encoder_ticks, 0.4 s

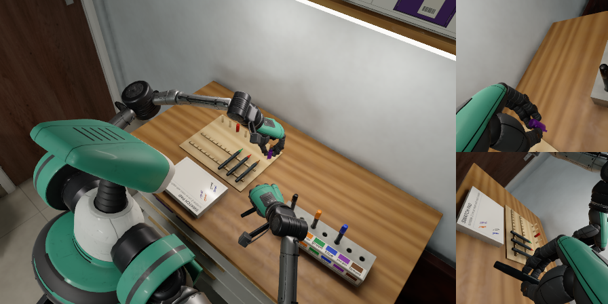R joints 118 98 -81 134 124 -52 -40, 436 -204 150, 28 21 -94, 33 90 30, 8, tips 15 34 124, 24 57 126, 6 57 125, -10 42 56, -22 41 52. L joints 124 11 -81 81 79 -75 40, 590 -109 187, 0 1 -100, -85 53 0, 6, tips 15 -36 124, 24 -59 125, 6 -55 125, -10 -42 56, -22 -42 51. Torso joints 104. Base. Camera -3 -497 970, 48 46 -75, 71 -71 2
3393,3163,1121,3576,3457,1454,1596,8,15,34,124,24,57,126,6,57,125,-10,42,56,-22,41,52,3455,2178,1127,2969,2943,1190,2502,6,15,-36,124,24,-59,125,6,-55,125,-10,-42,56,-22,-42,51,104,0,0,2048

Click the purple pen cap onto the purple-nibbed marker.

3467,3296,994,3575,3582,1505,1073,0,16,49,118,23,49,123,5,50,122,-10,42,56,-21,41,52,3510,2038,1157,2872,3003,1181,2457,0,16,-45,121,23,-52,123,6,-53,124,-11,-42,57,-21,-41,52,104,0,0,2048
